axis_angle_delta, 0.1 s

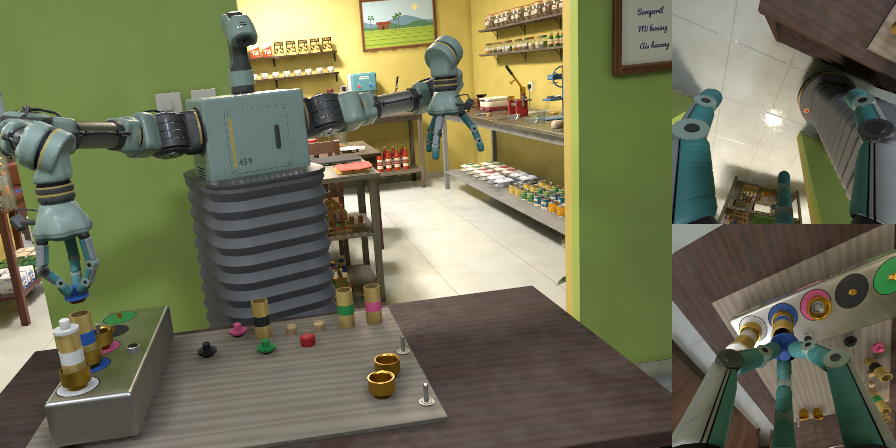R 510 -500 246, 0 0 -100, -32 95 0, 10, tips 0 -14 146, 13 7 146, -10 6 146. L 304 439 337, 0 -1 -100, 53 -85 0, 142, tips 0 82 147, 71 -41 147, -71 -41 147. Base. Camera 1654 -521 561, -88 41 -23, 44 89 -10

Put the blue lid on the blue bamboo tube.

right position: 0.0 -0.1 -0.7; rotation: 0.01 0.06 -1.00 0.9; gripper: 0.0; thumb: 0.0 1.0 -0.5; index: -1.3 -0.8 -0.7; middle: 1.3 -0.7 -0.8
left position: 0.0 0.0 0.0; rotation: -0.84 -0.54 0.09 0.1
base: 0.0 0.0 0.0
